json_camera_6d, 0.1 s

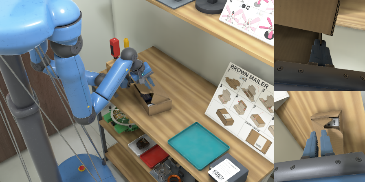R 64 -32 1674, 44 55 71, -82 56 8, 12. L 15 -63 1883, 89 -4 45, -39 -57 72, 2. Base. Camera 1282, -5 -75 -65
{"right": {"position": [0.064, -0.032, 1.674], "rotation": [0.354, 0.615, -0.705, -0.824, 0.561, 0.075], "gripper": 0.012}, "left": {"position": [0.015, -0.063, 1.883], "rotation": [-0.226, 0.820, 0.526, -0.389, -0.571, 0.723], "gripper": 0.002}, "base": [0.000, 0.000, 0.000]}

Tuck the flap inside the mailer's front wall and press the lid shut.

{"right": {"position": [0.044, -0.061, 1.716], "rotation": [0.370, 0.593, -0.715, -0.819, 0.571, 0.049], "gripper": 0.052}, "left": {"position": [0.015, -0.063, 1.885], "rotation": [-0.229, 0.822, 0.521, -0.390, -0.568, 0.725], "gripper": 0.003}, "base": [0.000, 0.000, 0.000]}
